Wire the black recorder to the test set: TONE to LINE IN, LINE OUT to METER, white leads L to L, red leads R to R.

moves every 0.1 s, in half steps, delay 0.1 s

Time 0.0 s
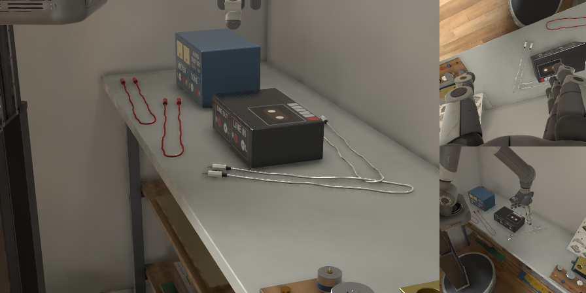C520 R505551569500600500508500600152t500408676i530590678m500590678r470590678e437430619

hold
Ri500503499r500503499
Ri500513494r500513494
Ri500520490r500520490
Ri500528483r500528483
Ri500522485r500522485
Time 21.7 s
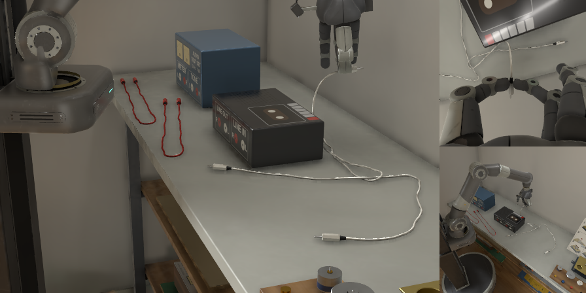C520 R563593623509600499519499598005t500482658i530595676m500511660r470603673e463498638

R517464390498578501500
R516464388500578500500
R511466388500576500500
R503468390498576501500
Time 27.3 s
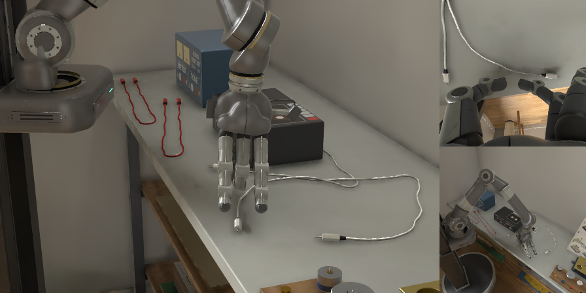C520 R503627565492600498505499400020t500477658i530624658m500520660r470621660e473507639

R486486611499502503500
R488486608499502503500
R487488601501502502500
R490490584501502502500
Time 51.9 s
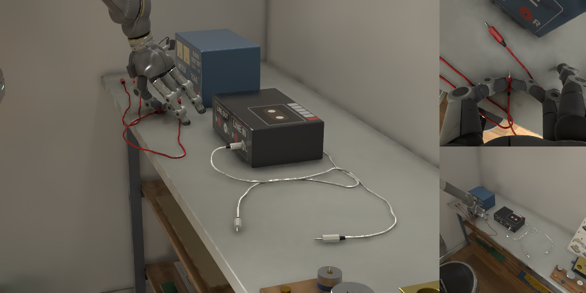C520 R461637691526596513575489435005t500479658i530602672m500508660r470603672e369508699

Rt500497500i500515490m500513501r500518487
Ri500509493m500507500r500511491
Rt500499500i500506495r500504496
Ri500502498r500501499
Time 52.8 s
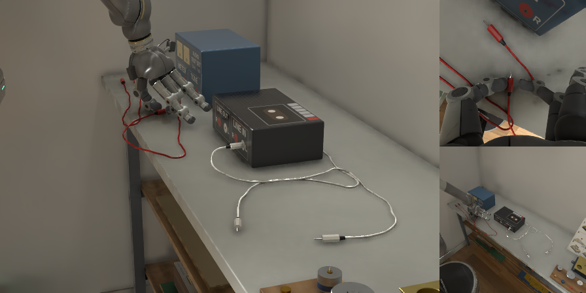C520 R461638691525596514575490434020t500477658i530622660m500521660r470622659e370508699

R500490500500498500500
R501482502498498501500
R500474504497492506500t500501500i500503497m500499500r500502498
R499468512494482514500t500503498i500501499m500495498r500500499
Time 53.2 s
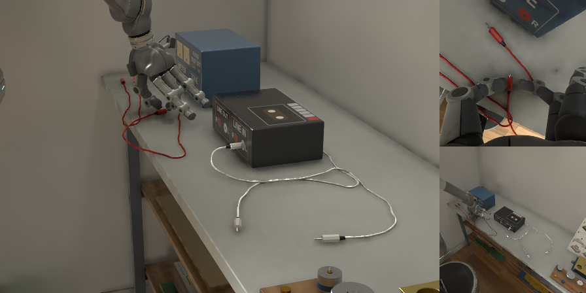C520 R461634691523596514577491437020t500477658i530622660m500521660r470622659e369507698

R503466514492476520500t500501499i500503497m500498499r500503498
R503472514489474522500t500504498i500501499m500495498r500501499
R502480512490476519500t500501500i500504497m500499500r500505496
R502488508492486511500t500503499i500501499m500496499r500501499
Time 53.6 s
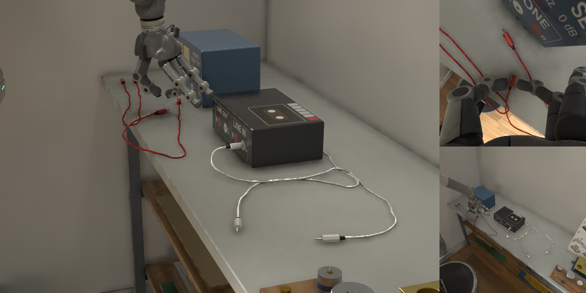C520 R461628694506599509588499452013t500480657i530620661m500516658r470620661e373508698

R500496504498494505500t500499501i500505496m500503502r500505496
Rt500499501m500503502
R500500500500500500500i500502498
Ri500501499
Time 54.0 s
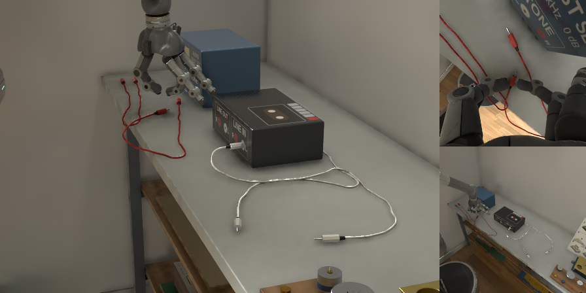C520 R461627695504600508589500455016t500479657i530623658m500519660r470624657e374508698

Ri500502498
R501500497500504500500
R499500494500510500500
R495500491500526500500
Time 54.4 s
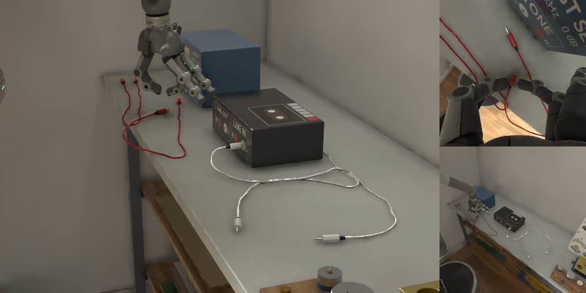C520 R461627694505600508586500449016t500479658i530623659m500519660r470625657e373508698

R492500484500546500500e482516525
R492502480500556500500
R492508480500558500500
R493522483500544500500
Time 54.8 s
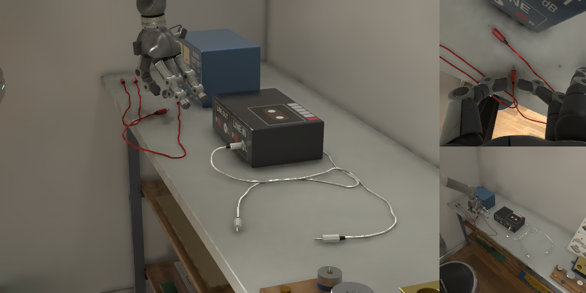C520 R459628690507600506562500421016t500479658i530623659m500519660r470625657e369512704

R495536491500524500500
R498540496500510500500
R500534500
R496524502
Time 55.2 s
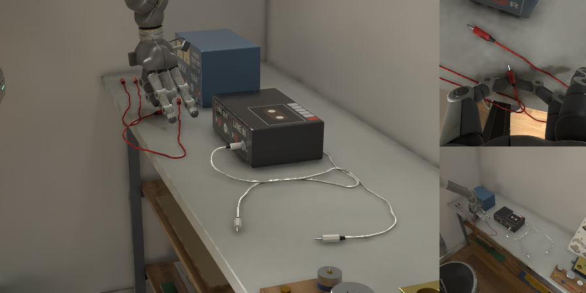C520 R459636689507600505552500415016t500479658i530623659m500519660r470625657e371517707

R493516504499498498500
R491510505499496498500
R492508506499496498500
R494508505497498499500t500505500i500502498m500495500
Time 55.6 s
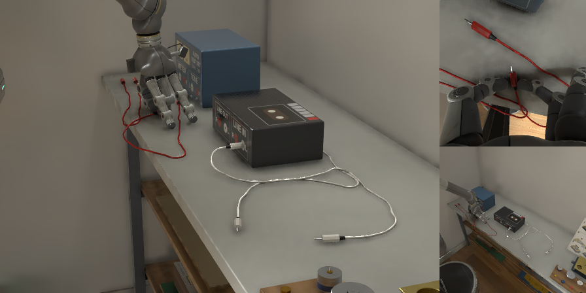C520 R457639690508600505554499416016t500479658i530623659m500519660r470625657e370518708

hold
R498504501
Rt500498500m500500501
Rt500501499i500501499m500495498r500497502
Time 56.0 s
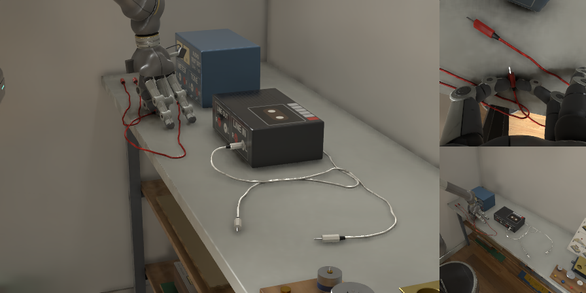C520 R457639691508600504554498416009t500483657i530622660m500515660r470625657e369518709

Rt500505497i500498502m500489494r500493506
R500504500t500508496i500494505m500485492r500493506
Rt500508496i500492506m500487493r500492506
Rt500509496i500492506m500487493r500492506
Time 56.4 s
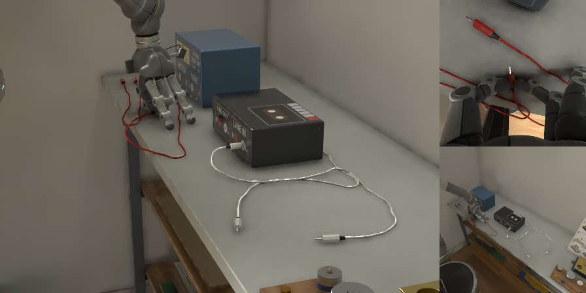C520 R457639691508600503554498416006t500483656i530616665m500512658r470621660e369519709

R500502500i500494505
R498500501t500509496i500495503r500492506e501502502
R501494497503500501500t500509496m500486493e501498497
R503484489i500495503r500492506
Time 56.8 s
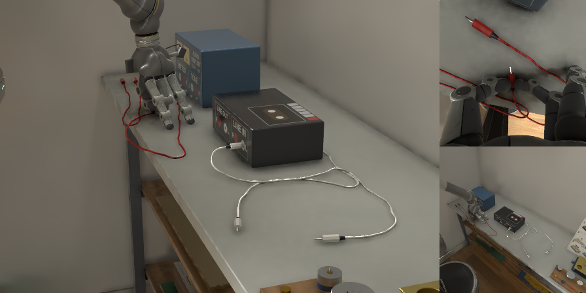C520 R457638690509600503554497416005t500484657i530609669m500513659r470615665e368519710

R510474468501504497500i500492505r500492505
R520464442499508494500i500492505r500492505
R525462419498510492500r500492505
R531464400497512490500r500492505e524482476
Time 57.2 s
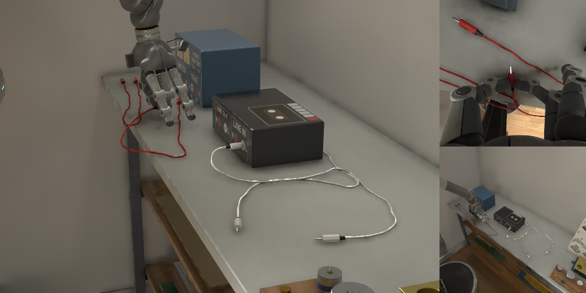C520 R461631678513599501550494413005t500484657i530602674m500513659r470606670e370514705

R537470390496514488500r500492505e532488479
R537478386496516488500r500493504e540492477
R539484385495516487500
R538492383494514488500
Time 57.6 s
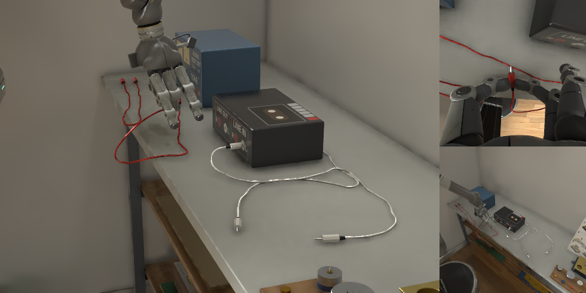C520 R471626650523597496537487408005t500484657i530601674m500513659r470597676e379512699

R537500386494514488500
R539508385494514488500
R536516391496514488500e567514468
R533520399496512488500
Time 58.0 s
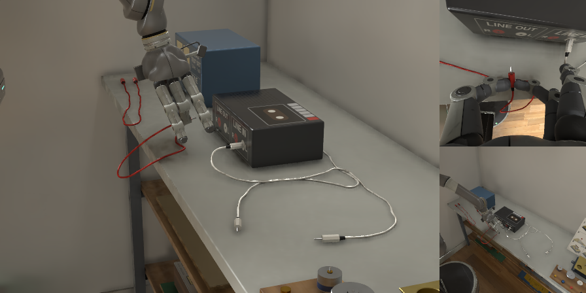C520 R478628628530595491527483405005t500484657i530601674m500513659r470597676e393513691

R530522414497510490500
R521518437498508492500
R514514461
R507506483498502496500
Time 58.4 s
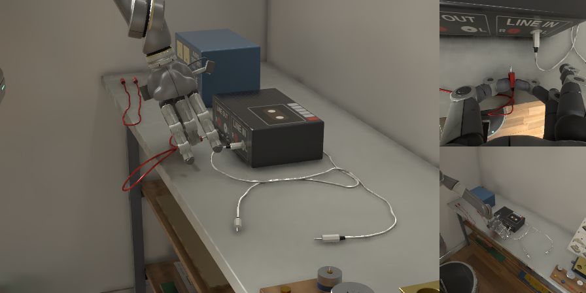C520 R483632613534593488521480404005t500484657i530601674m500513659r470597676e404516684

R503502494
hold
hold
R508500503499502503500
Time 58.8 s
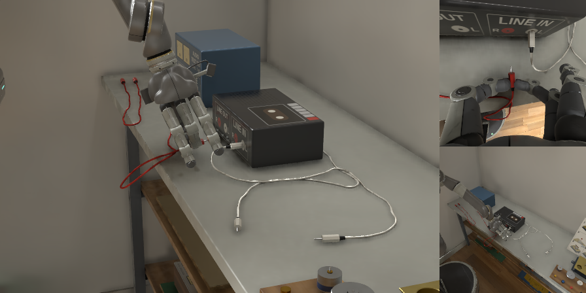C520 R484632612535593487520479404005t500484657i530601674m500513659r470597676e404516684

R517500507499504507500
R532498515498504513500
R543498518498506517500
R544500515497506515500
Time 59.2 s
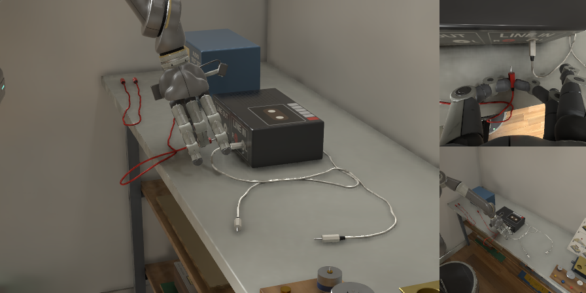C520 R490632615526595485519480404005t500484657i530601674m500513659r470597676e408523688

R538502512497504511500
R528500510
R520498508
R513500504
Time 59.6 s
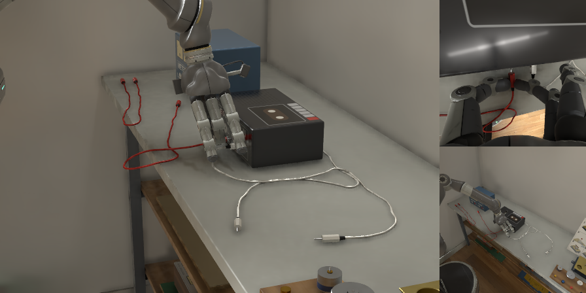C520 R496632617521596483518479404005t500484657i530601674m500513659r470597676e412529689

R511500503
R508500503
R508498503
R508498503
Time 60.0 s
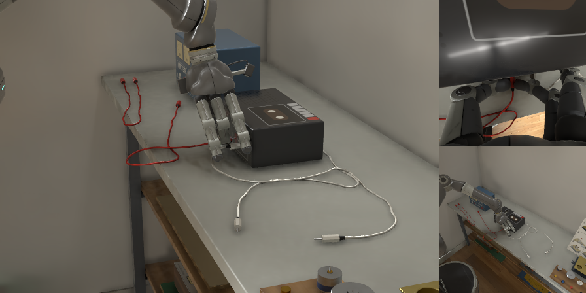C520 R498632618521596483518479404005t500484657i530601674m500513659r470597676e413530688

R508498503501500497500
R508498503
hold
R505498502
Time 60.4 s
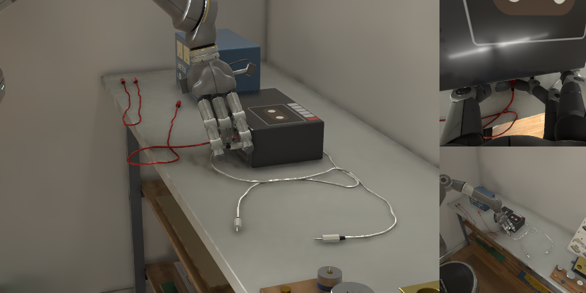C520 R499632618522596483518479404005t500484657i530601674m500512659r470597676e413530688

hold
hold
R503498501500500500500t500507496m500489495
Rt500502499m500496499
R502498499t500499500m500501500
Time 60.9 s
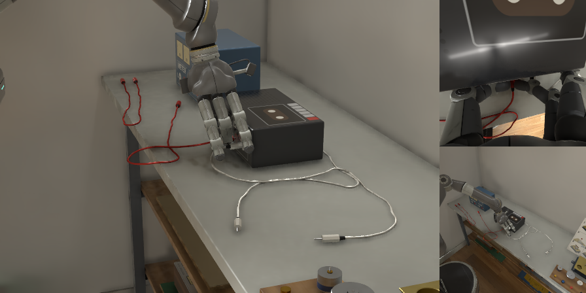C520 R499632618521596483517479404005t500484657i530601674m500513659r470597676e413530688

Rt500498500m500502500
Rt500497500m500503499
R501500502
R497500499
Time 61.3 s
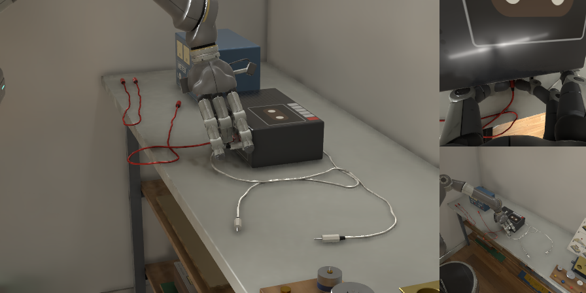C520 R499631618522596483517479404011t500481657i530601674m500515659r470597676e413530688

R495500498499498498500
R489502497500496496500i500502499r500502499e492492502
R484502495502494495500t500505500i500524483m500497501r500528481e491488500
R486502494t500506500m500496501e492486497
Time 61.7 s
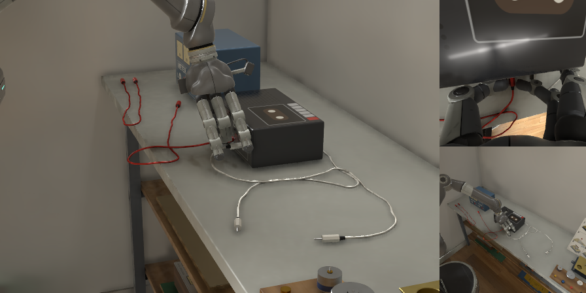C520 R498632617524596484519479404012t500480657i530602673m500516659r470598675e411528689

R491500496501498497500m500496501e494488497
Rt500499500m500495500
Rt500499500m500499500
Rt500502498i500499501m500496497r500499501
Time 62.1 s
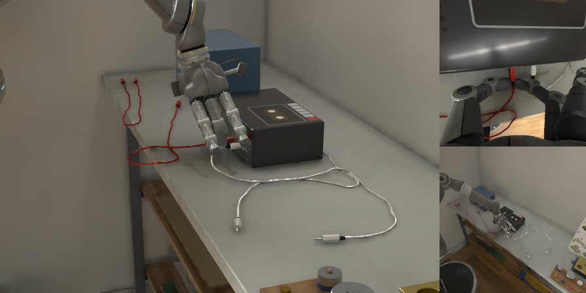C520 R496632617526595485520479404005t500484658i530624658m500512661r470624657e411527688

Rt500506497i500495504m500492495r500495504
Rt500508496i500492506m500489493r500491508
Rt500508496i500493506m500488493
Ri500492506r500492506
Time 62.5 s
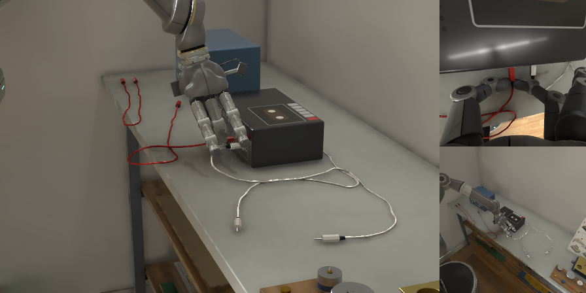C520 R496632617526595485520479404003t500485657i530618663m500511659r470617663e411527688

R500500500t500508496i500492506r500492506
Ri500492506m500488493r500492506
R501496502i500492505m500487493r500492505
R502492504t500509496i500493504r500496502
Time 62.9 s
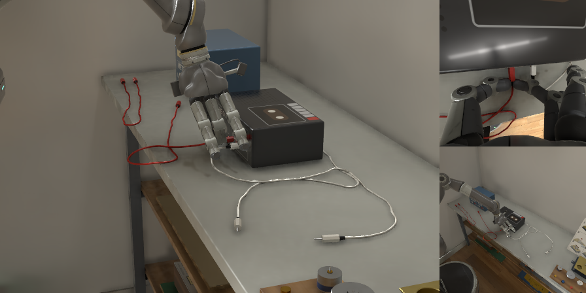C520 R496632617526595485520479404002t500485658i530609670m500511660r470608670e411527688

R505492504495500498500t500509495i500497502m500486492
R509496504489500497500i500496502r500497502
R510500506480500492500i500496502r500494503
R510498506472500490500t500509495i500497501
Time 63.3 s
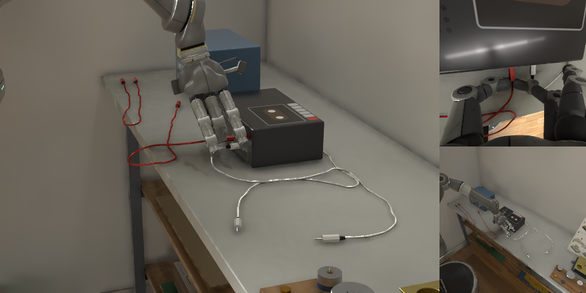C520 R496631617527594479520473406002t500485658i530604673m500510660r470605672e408530693

R510498506469500489500i500497501r500497501
R510498506472500490500i500496502r500496502
R512496505494500497500i500495502r500496502
R513496502516500505500
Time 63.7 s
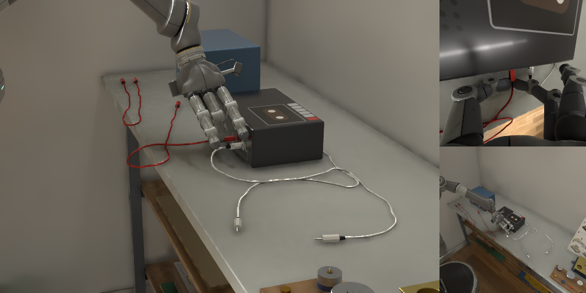C520 R497631618533586462518455413002t500486658i530599675m500511660r470599675e404537703

R513496500530500509500t500509495i500497501r500497501
R514496502531500508500
R514496502525500505500
R515496503518500504500
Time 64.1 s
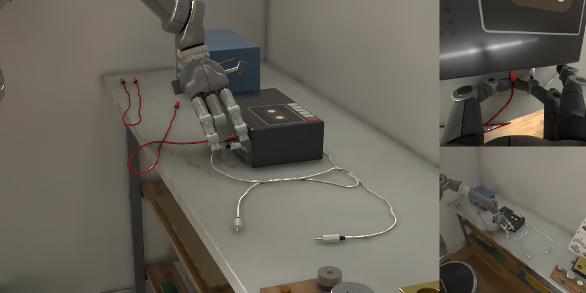C520 R497631618527594480520474406002t500485658i530595676m500511660r470595676e410528690

R511496503
hold
R501496502
R496496500
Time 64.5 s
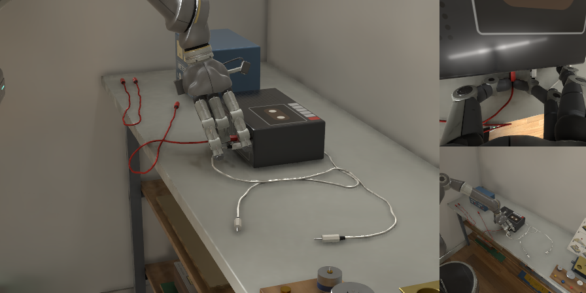C520 R498631618526595485521479404002t500486658i530595676m500511660r470595676e411527687

R495496498
R493496499
R495496498
hold
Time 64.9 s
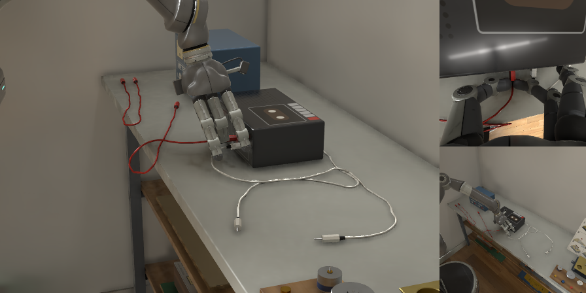C520 R497631618526595485521479404002t500486658i530595676m500511660r470595676e411526688

hold
hold
hold
hold
hold
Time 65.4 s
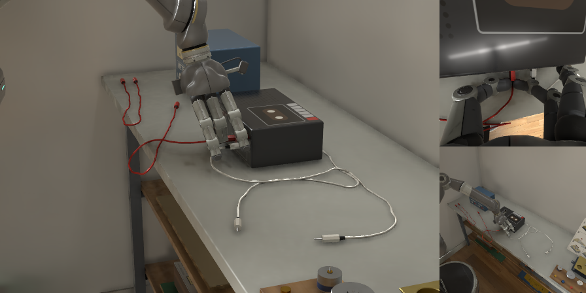C520 R497631617526595485521479404002t500486658i530595676m500511660r470595676e410526687

R503496501m500485491
Rt500505496i500507497m500490494r500508496
R505496502t500499498i500520489m500500497r500517491
Rt500494500i500522486m500508499r500522487
Rt500493500i500520486m500509500r500519487
